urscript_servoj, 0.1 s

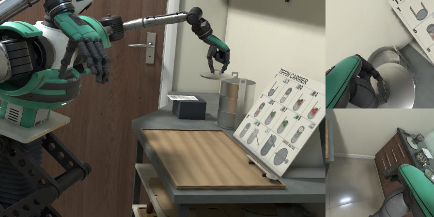R joints 119 100 -56 137 -81 102 -133, 327 -335 311, -1 0 -100, 98 -18 -1, 96, tips 15 -12 123, 21 106 124, 4 106 125, -13 107 122, -28 104 102. L joints 70 100 -45 100 79 -70 30, 472 558 218, 1 1 -100, -90 -43 -1, 11, tips 15 -28 124, 15 -64 125, 6 -45 63, -10 -42 56, -22 -42 51. Torso joints 186. Base. Camera 839 -1458 535, -26 94 -23, 95 29 8
servoj([2.0734, 1.7432, -0.9791, 2.3912, -1.4153, 1.7808, -2.3270]) # right
rq_move(0) # right
set_thumb([0.015, -0.012, 0.123]) # right
set_index([0.021, 0.106, 0.124]) # right
set_middle([0.004, 0.106, 0.125]) # right
set_ring([-0.013, 0.107, 0.122]) # right
set_little([-0.028, 0.104, 0.102]) # right
servoj([1.2278, 1.7481, -0.7789, 1.7509, 1.3859, -1.2296, 0.5175]) # left
rq_move(225) # left
set_thumb([0.015, -0.028, 0.124]) # left
set_index([0.015, -0.064, 0.125]) # left
set_middle([0.006, -0.045, 0.063]) # left
set_ring([-0.010, -0.042, 0.056]) # left
set_little([-0.022, -0.042, 0.051]) # left
set_torso([0.186])
set_base([0.000, 0.000, 0.0000])

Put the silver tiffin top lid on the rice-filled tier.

servoj([2.0747, 1.7461, -0.9785, 2.3920, -1.4134, 1.7808, -2.3286]) # right
servoj([1.2218, 1.6630, -0.7432, 1.6706, 1.3382, -1.2554, 0.4737]) # left
rq_move(255) # left
set_thumb([0.016, -0.049, 0.117]) # left
set_index([0.018, -0.045, 0.118]) # left
set_middle([0.006, -0.044, 0.064]) # left
set_ring([-0.010, -0.041, 0.057]) # left
set_base([0.000, 0.000, 0.0001])
